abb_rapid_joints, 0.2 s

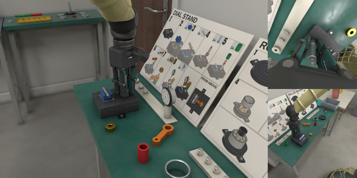R joints 132 16 37 99 -46 -54 120, 753 -57 64, 0 1 -100, -95 -31 0, 24. Torso joints 487. Camera 450 -730 460, 39 79 -48, 89 -45 -1
MoveAbsJ [132.2,16.1,36.7,99.1,-46.2,-54.3,120.0], vmax, fine, tool0;
g_MoveTo 24.5;
Set_torso [487.0];

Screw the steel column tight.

MoveAbsJ [135.1,12.0,31.6,99.1,-39.5,-51.3,143.1], vmax, fine, tool0;
g_MoveTo 16.6;
